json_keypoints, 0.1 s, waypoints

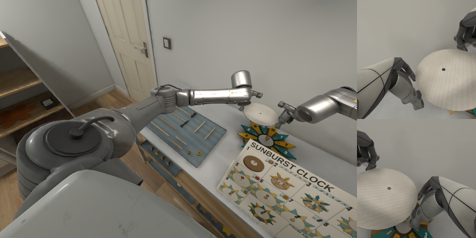R 766 -116 1032, 1 14 -99, 99 -11 0, 17, tips 16 27 122, 17 74 124, 7 47 80, -11 44 72. L 785 58 1030, -2 -14 -99, -99 11 1, 17, tips 16 -28 122, 17 -74 123, 7 -47 80, -11 -43 72. Base. Head 35 48. Camera 124 51 1548, 54 38 -75, 57 -82 0
{"right": {"points": [764.0, -132.2, 1150.6, 747.4, -113.9, 1031.8, 783.8, -117.9, 1031.7], "thumb": [15.9, 27.4, 122.0], "index": [17.4, 73.6, 123.8], "middle": [6.5, 46.8, 80.1], "ring": [-10.8, 43.6, 71.6]}, "left": {"points": [787.2, 75.1, 1149.2, 766.4, 60.0, 1030.6, 802.7, 56.1, 1030.3], "thumb": [15.9, -27.7, 122.0], "index": [17.4, -73.7, 123.4], "middle": [6.9, -47.1, 80.3], "ring": [-10.7, -43.4, 71.8]}, "base": [0.0, 0.0, 0.000], "head": [0.612, 0.840]}

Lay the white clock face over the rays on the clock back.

{"right": {"points": [763.8, -133.0, 1151.0, 748.7, -114.4, 1032.2, 781.9, -117.4, 1032.2], "thumb": [15.9, 28.9, 121.3], "index": [17.2, 71.6, 122.9], "middle": [6.4, 47.4, 80.0], "ring": [-10.8, 42.9, 71.4]}, "left": {"points": [785.0, 68.9, 1150.8, 765.2, 54.3, 1031.9, 801.1, 50.7, 1031.9], "thumb": [16.0, -27.7, 122.5], "index": [17.5, -73.2, 123.7], "middle": [7.1, -47.2, 80.4], "ring": [-10.8, -43.6, 71.0]}, "base": [-2.8, -12.9, -0.060], "head": [0.613, 0.841]}
